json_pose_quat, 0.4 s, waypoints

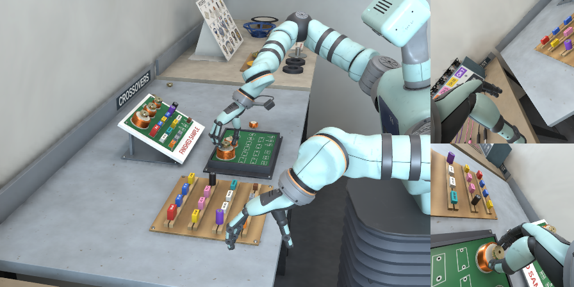R 542 -124 914, 0 -1 -100, 92 40 -1, 29, tips 13 18 105, 17 60 105, 4 60 105. L 475 470 995, 0 0 -100, -100 1 0, 81, tips 13 10 103, 18 -89 104, 3 -90 105. Base. Camera 530 1262 1538, 3 -91 -41, -100 -4 1
{"right": {"position": [0.542, -0.124, 0.914], "rotation": [0.002, 0.549, 0.836, -0.007], "gripper": 0.029, "thumb": [0.013, 0.018, 0.105], "index": [0.017, 0.060, 0.105], "middle": [0.004, 0.060, 0.105]}, "left": {"position": [0.475, 0.470, 0.995], "rotation": [0.002, -0.703, 0.711, 0.000], "gripper": 0.081, "thumb": [0.013, 0.010, 0.103], "index": [0.018, -0.089, 0.104], "middle": [0.003, -0.090, 0.105]}, "base": [0.000, 0.000, 0.000]}

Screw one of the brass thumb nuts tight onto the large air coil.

{"right": {"position": [0.544, -0.125, 0.915], "rotation": [0.000, 0.402, 0.916, 0.001]}, "left": {"position": [0.475, 0.470, 0.994], "rotation": [0.002, -0.703, 0.711, 0.001]}}
